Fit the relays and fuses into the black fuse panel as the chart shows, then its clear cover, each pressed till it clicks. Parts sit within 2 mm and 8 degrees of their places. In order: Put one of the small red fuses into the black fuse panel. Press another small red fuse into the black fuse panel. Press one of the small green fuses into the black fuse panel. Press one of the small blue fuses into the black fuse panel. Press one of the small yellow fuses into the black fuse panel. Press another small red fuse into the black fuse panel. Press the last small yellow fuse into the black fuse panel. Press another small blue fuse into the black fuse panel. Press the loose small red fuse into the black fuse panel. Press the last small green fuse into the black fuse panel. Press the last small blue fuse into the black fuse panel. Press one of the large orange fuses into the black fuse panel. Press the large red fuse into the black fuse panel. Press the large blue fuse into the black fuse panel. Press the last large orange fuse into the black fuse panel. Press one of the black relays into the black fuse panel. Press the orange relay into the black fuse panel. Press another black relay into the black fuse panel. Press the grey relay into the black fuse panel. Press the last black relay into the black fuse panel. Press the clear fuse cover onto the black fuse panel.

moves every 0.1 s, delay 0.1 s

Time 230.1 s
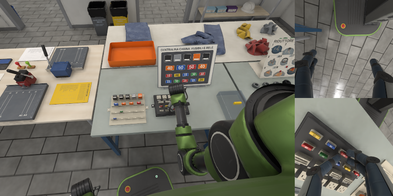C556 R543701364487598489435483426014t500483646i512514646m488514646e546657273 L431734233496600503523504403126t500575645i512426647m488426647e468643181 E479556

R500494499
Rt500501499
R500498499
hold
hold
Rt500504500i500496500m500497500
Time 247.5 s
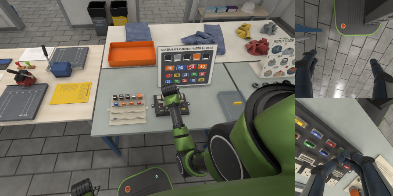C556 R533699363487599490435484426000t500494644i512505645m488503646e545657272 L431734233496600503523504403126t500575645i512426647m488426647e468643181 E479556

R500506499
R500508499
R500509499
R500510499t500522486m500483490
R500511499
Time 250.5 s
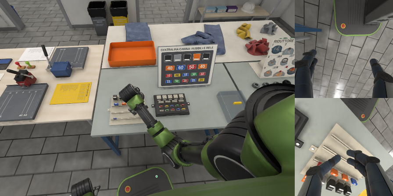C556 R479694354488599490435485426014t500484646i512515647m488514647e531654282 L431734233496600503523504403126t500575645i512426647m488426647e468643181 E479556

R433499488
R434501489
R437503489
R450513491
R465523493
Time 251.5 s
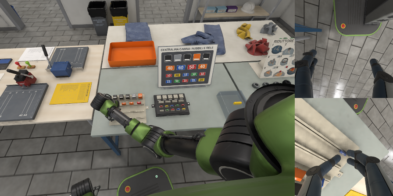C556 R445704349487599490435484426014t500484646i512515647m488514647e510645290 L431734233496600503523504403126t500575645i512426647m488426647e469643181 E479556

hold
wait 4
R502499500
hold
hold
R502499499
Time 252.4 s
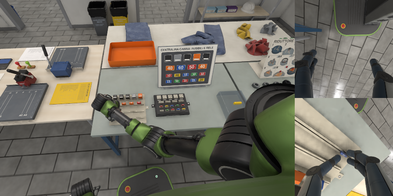C556 R445706349487599490435484426014t500484646i512515647m488514647e510645290 L431734233496600503523504403126t500575645i512426647m488426647e469643181 E479556

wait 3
Rt500504500i500495500m500496500
Rt500505500i500494500m500495500
Rt500505500i500494500m500495500
Rt500505500i500494500m500495500
Rt500505500i500494500m500495500
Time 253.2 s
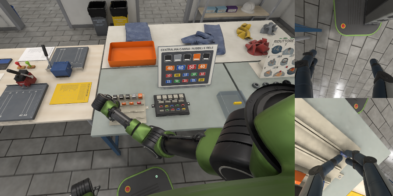C556 R445706349487599490435484426004t500489646i512509647m488510647e510645290 L431734233496600503523504403126t500575645i512426647m488426647e469643181 E479556

Rt500505500m500495500
Rt500505497i500495497m500497498
Rt500510494i500491494m500494496
Rt500514492i500486493m500491495
R500495499
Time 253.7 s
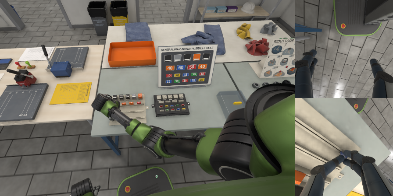C556 R445706349487599490435484426000t500494644i512507647m488503645e510645290 L431734233496600503523504403126t500575645i512426647m488426647e469643181 E479556

R501490499i500486494
R501480499
R504474500
R515471502
R529473504499500500500
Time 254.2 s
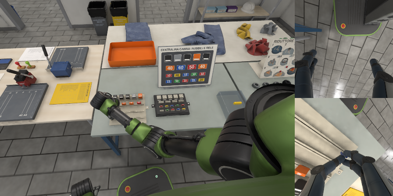C556 R446700349487599490435484426000t500494644i512507647m488502644e510646290 L431734233496600503523504403126t500575645i512426647m488426647e469643181 E479556

R545481507498501500500
R556489509497501500500
R563496510
R566499510498501500500
R567499510498501500500
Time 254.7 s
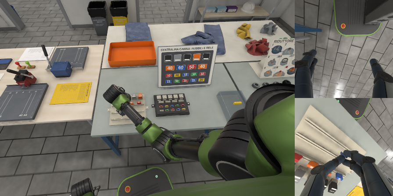C556 R465694352486598488434482427000t500494644i512507647m488502644e520650287 L431734233496600503523504403126t500575645i512426647m488426647e469643181 E479556

R567499510
R566499511498500499500t500511495i500485493
R566500511498500499500
R566500511498501500500
R566500510498501500500
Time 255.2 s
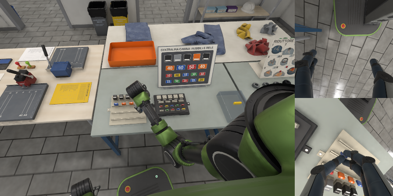C556 R492693357486598485434480428000t500494644i512507647m488502644e533654283 L431734233496600503523504403126t500575645i512426647m488426647e468643181 E479556

R565500510498501500500
R563500510498501499500
R557502509498501499500
R548505507
R534511505499500499500
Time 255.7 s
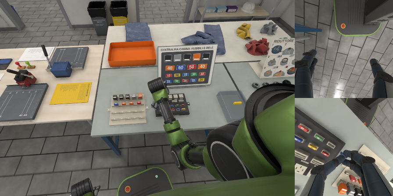C556 R518694361485597482433477430000t500494644i512507647m488501644e540656280 L431734233496600503523504403126t500575645i512426647m488426647e468643181 E479556

R520515503
R509515501
R503511500
hold
hold
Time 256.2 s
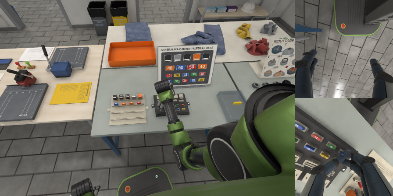C556 R525699362486597481433477430000t500494644i512507647m488501644e542656278 L431734233496600503523504403126t500575645i512426647m488426647e468643181 E479556

R500500499
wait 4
Rt500510495i500484492m500494497
R499500499
hold
hold
R500499499
hold
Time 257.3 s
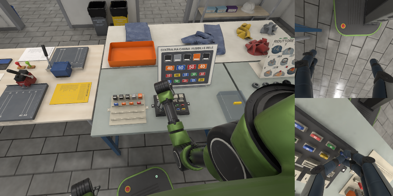C556 R524700362486597481433477430000t500494644i512507646m488501644e542656278 L431734233496600503523504403126t500575645i512426647m488426647e468643181 E479556

hold
R500500499t500517491i500479488m500489494
R500501499t500521488i500475486m500485492
R500502499t500522487
R499503499i500475485m500486492
R499503499500501500500
R499503499
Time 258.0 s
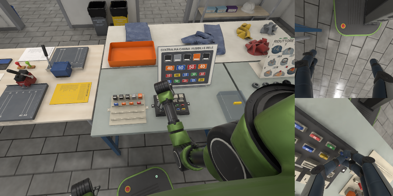C556 R524700362486597481433477430000t500495643i512506646m488499643e542656278 L431734233496600503523504403126t500575645i512426647m488426647e468643181 E479556

R499502500i500476486
R499502500
hold
R501501500
hold
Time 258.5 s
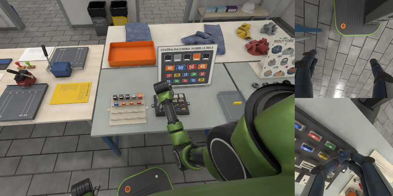C556 R524701362486597481432477430000t500495643i512506646m488499643e542656279 L431734233496600503523504403126t500575645i512426647m488426647e468643181 E479556

R502501499
R501503499
R500505499
R500509499
R500511499
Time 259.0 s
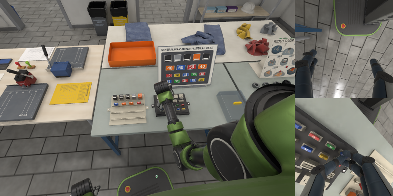C556 R524701363486597481432477430000t500495643i512506646m488499643e542656279 L431734233496600503523504403126t500575645i512426647m488426647e468643181 E479556

Rt500520489
hold
R500504498t500522486i500478488
R500501498
R500500498
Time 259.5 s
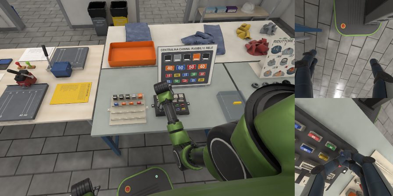C556 R524702363486597482432477430000t500496643i512506646m488499643e542656279 L431734234496600503523504403126t500575645i512426647m488426647e468643182 E479556

hold
hold
hold
R500499499
hold
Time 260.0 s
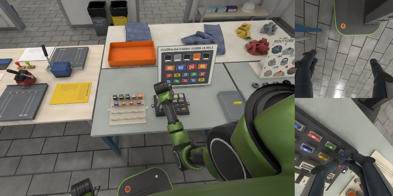C556 R524702362486597481432477430000t500496643i512507646m488499643e542656278 L431734233496600503523504403126t500575645i512426647m488426647e468643181 E479556

hold
hold
R500500499t500514493i500486494m500492496
Rt500502499i500497499m500499499
R500501499t500499500i500501500m500501500
Rt500497500i500502500m500503500
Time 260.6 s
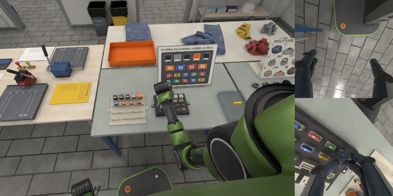C556 R524702362486597481432477430000t500495643i512507646m488500644e542656278 L431734233496600503523504403126t500575645i512426647m488426647e468643181 E479556

Rt500496500i500503500m500504500
Rt500493501i500505500m500508501
Rt500490502i500506500m500510502
Rt500488503i500505500m500509503
Rt500488503i500503500m500506502
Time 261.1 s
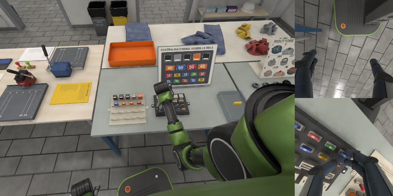C556 R524702362486597481432477430002t500491642i512512646m488508644e542656278 L431734233496600503523504403126t500575645i512426647m488426647e468643181 E479556

Rt500496502i500501500
Rt500501500i500499500
Rt500502500i500499500m500501500
R500499499t500502500m500501500
R500498499
R500497499502499500500
R500496499507497500500
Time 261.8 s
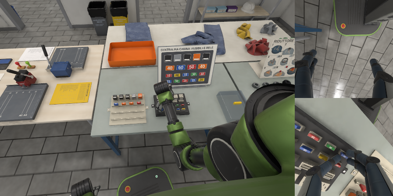C556 R524702362486597481432477431013t500484645i512514646m488514646e542656278 L431734233496600503523504403126t500575645i512426647m488426647e468643181 E479556

R500495498510496500500
R500493498509496500500
R499492498
R499493499
hold
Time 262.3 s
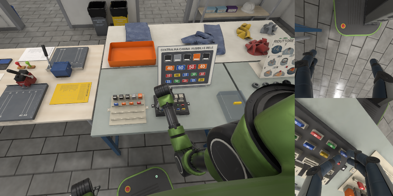C556 R524700362487599490435484426013t500485645i512514646m488514646e543657273 L431734233496600503523504403126t500575645i512426647m488426647e468643181 E479556

hold
hold
hold
Rt500505500i500496500m500496500
hold
Rt500505500i500495500m500496500
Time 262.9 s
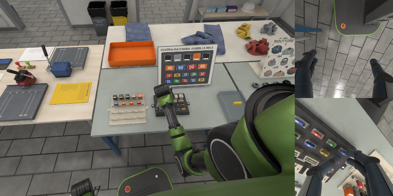C556 R524699362487599490435484426011t500485645i512514646m488514646e543657273 L431734233496600503523504403126t500575645i512426647m488426647e468643181 E479556

Rt500505500i500495500m500496500
Rt500505500i500495500m500496500
Rt500505500i500495500m500496500
R500500499t500503500i500496500m500495500
R500502499t500505497i500496498m500496498
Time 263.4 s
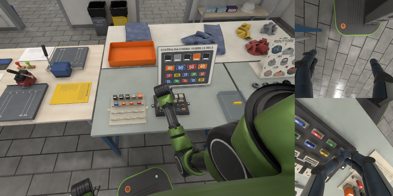C556 R524699362487599490435484426000t500494645i512507647m488507646e543657273 L431734233496600503523504403126t500575645i512426647m488426647e468643181 E479556

R500504499t500512494i500490496m500491496
R500506499t500508496i500494497m500495497
R500507499t500503499i500497499m500498499
R500508499t500504498i500496498m500498499
R500510499t500503499
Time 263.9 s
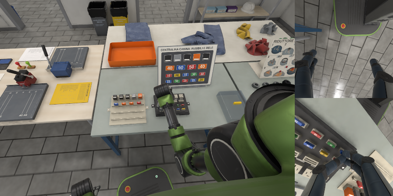C556 R524700363487599491435484426000t500497644i512505646m488504645e543657273 L431734233496600503523504403126t500575645i512426647m488426647e468643181 E479556

R500510498i500496499
R500510498
hold
R500507498
hold
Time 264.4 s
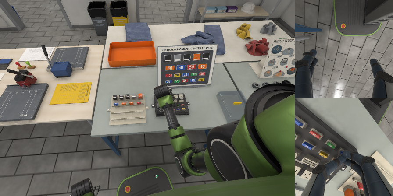C556 R524701363487599491435485426000t500497644i512506646m488505646e543657273 L431734234496600503523504403126t500575645i512426647m488426647e468643181 E479556

hold
R500504498t500501500i500497500m500498500
R500501498t500501500i500499500m500499500
R500500498t500499500i500501500m500501500
R500498499t500497500i500503500m500503500
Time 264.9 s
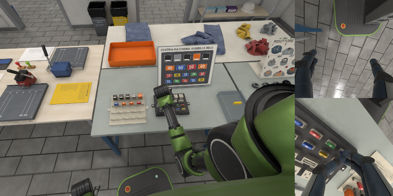C556 R524701362487599491435484426000t500497644i512506646m488505646e544657273 L431734233496600503523504403126t500575645i512426647m488426647e468643181 E479556

R500494499t500496500i500504500m500504500
R500489499t500492500i500508500m500507500
R500483499t500487501i500509500m500509500
R500478499t500490501
R500471500501497499500i500505501m500505501
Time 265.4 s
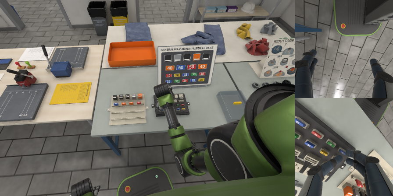C556 R524697362487599490435484426010t500486644i512514646m488513646e543657273 L431734233496600503523504403126t500575645i512426647m488426647e468643181 E479556

R500463499501493497500t500498501i500502501
R500453499502490496500
R500446499502488496500
R500444499502488496500
R500445499501489496500
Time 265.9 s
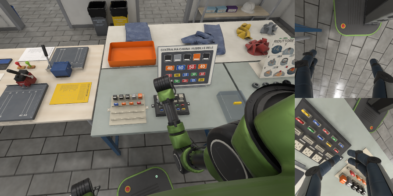C556 R524680362492599492443489419018t500482646i512517647m488517647e542656276 L431734233496600503523504403126t500575645i512426647m488426647e468643181 E479556

R500452499501492497500
R500459499
R500469499
R500477499
R500486499
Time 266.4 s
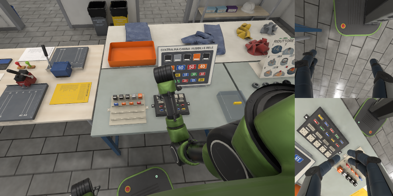C556 R524662362496600493450491414018t500482646i512517647m488517647e540655283 L431734233496600503523504403126t500575645i512426647m488426647e468643181 E479556

hold
hold
hold
hold
B500497503
B498490511
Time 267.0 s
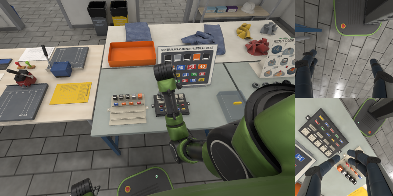C556 R524660362496600492450491414018t500482646i512517647m488517647e539654285 L431734233496600503523504403126t500575645i512426647m488426647e468643181 E479556

B496478523
B495466535
B494455546
B492447555
B492440562
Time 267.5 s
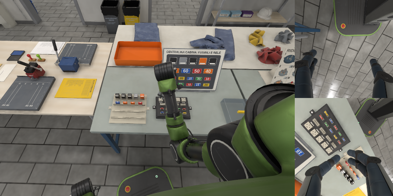C556 R525660362496600493450492414018t500482646i512517647m488517647e541654286 L432734234497600503523504403126t500575645i512426647m488426647e470642181 E479556

B492435568
B492432571
B492432571
B492434569
B492438565
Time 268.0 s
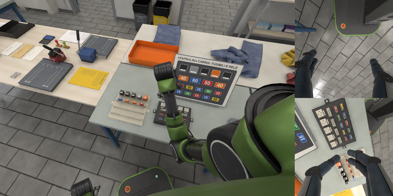C556 R523660362496600492450491414018t500482646i512517647m488517647e537654284 L431734234496600503523504403126t500575645i512426647m488426647e464643181 E479556

B493444559
B494452550
B494462540
B495473529
B497485517
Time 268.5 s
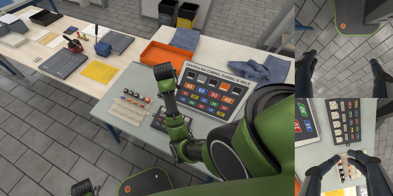C556 R523660362495600492450491414018t500482646i512517647m488517647e537654284 L430734233496600503523504403126t500575645i512426647m488426647e465642180 E479556

hold
hold
hold
hold
hold
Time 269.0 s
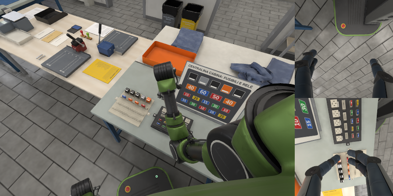C556 R524660362496600492450491414018t500482646i512517647m488517647e540654286 L431734233496600503523504403126t500575645i512426647m488426647e469643181 E479556

hold
hold
hold
hold
R500501499 L500502499
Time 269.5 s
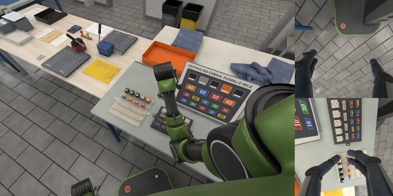C556 R524660362496600492450491414018t500482646i512517647m488517647e539654285 L431734233496600503523504403126t500575645i512426647m488426647e468643181 E479556

R500506499e500507500 L500507499e500507500
R501515499e500516500 L500515500e500516500
R500525499e500524499 L500524500e500524500
R500532499e501528497 L500532500e499528501
R500532499e501528497 L500533499e499529501
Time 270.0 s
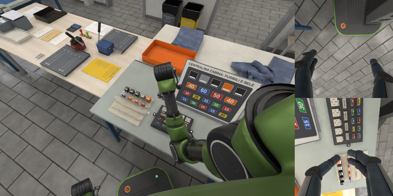C556 R524660362496600492450491414018t500482646i512517647m488517647e539653285 L431735233496600503523504403126t500575645i512426647m488426647e468642181 E479556

R500530499e501528498 L500531499e499528501
R500527499e500527500 L500527499e500527500
R500526499e500527501 L501526499e500527500
R500525499e500527501 L501525499e500527499
R500521500e499526504 L501521499e501526498
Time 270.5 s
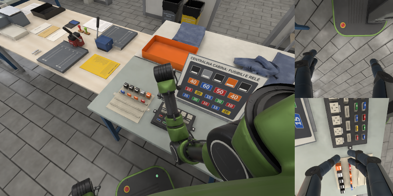C556 R524662362496600492450491414018t500482646i512517647m488517647e539653284 L431736233496600503523504403126t500575645i512426647m488426647e468642181 E479556

R500513500e499519504 L500514499e501519498
hold
R501501499
hold
L500500500
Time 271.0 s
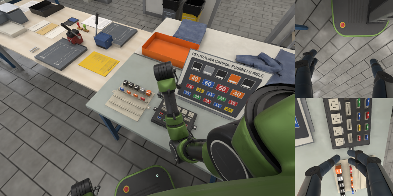C556 R524660362496600492450491414018t500482646i512517647m488517647e539654286 L431734233496600503523504403126t500575645i512426647m488426647e468643181 E479556

hold
hold
R496500500
R491501502
R484502505
R477504508
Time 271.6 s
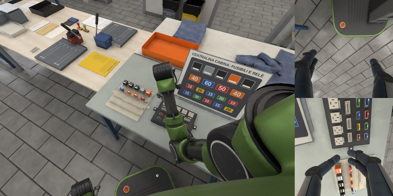C556 R522660362496600492450491414018t500482646i512517647m488517647e539654286 L431734233496600503523504403126t500575645i512426647m488426647e468643181 E479556

R468505511
R460507513
R453508516500499500500
R447509518
R444509519
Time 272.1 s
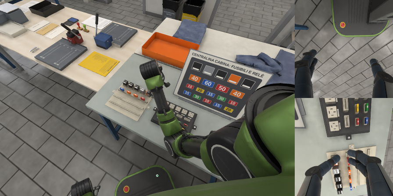C556 R507663368496600492451491413018t500482646i512517647m488517647e533652291 L431734233496600503523504403126t500575645i512426647m488426647e468643181 E479556

R443510519
R445514518
R450519516
R463526512501500501500
R478531507
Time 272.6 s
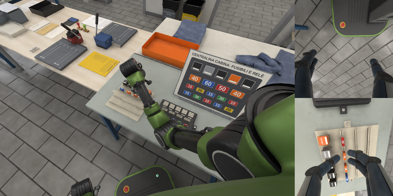C556 R485669376497600492451491413018t500482646i512517647m488517647e523647299 L431734233496600503523504403126t500575645i512426647m488426647e468643181 E479556

R490532503
R497528500
R500519500
R501511499
R501505499
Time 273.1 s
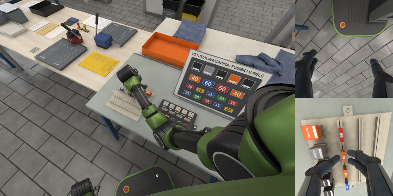C556 R481680377496600492451491413018t500482646i512517647m488517647e522647298 L431734233496600503523504403126t500575645i512426647m488426647e468643181 E479556

hold
hold
hold
Rt500504500i500496500m500495500
Rt500505500i500495500
Rt500505500i500495500m500494500
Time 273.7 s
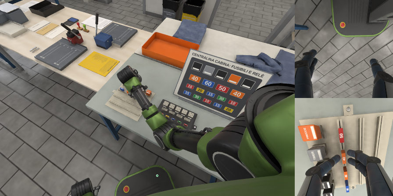C556 R481681377496600492451491413014t500484646i512515647m488515647e522647298 L431734233496600503523504403126t500575645i512426647m488426647e468643181 E479556

Rt500505500i500494500m500494500
Rt500505500i500495500m500494500
Rt500501500i500499500m500499500
Rt500511495i500492496m500491496
Rt500521488i500483492m500483491
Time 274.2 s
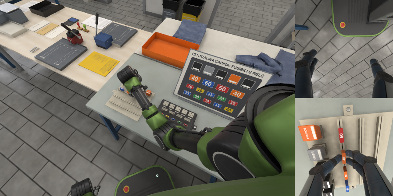C556 R481681377496600493451491413006t500488646i512511647m488511648e522647298 L431734233496600503523504403126t500575645i512426647m488426647e468643181 E479556

Rt500528482i500478488m500477487
R500495500t500527484m500478488
R501489499i500477488m500477488
R501479499
R504471497
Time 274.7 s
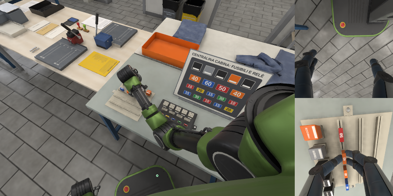C556 R481679377496600493451491413003t500490644i512510646m488510647e522647298 L431734233496600503523504403126t500575645i512426647m488426647e469643181 E479556

R513467492
R526469485
R542478476499499500500
R554488469
R561496465
